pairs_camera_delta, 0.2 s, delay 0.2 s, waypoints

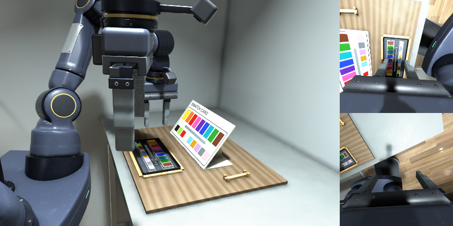R -51 12 338, -4 95 31, 1 31 -95, 110. L -41 26 728, -4 95 31, -94 7 -33, 45. Base. Camera 406, 4 -95 -31

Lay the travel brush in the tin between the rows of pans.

done
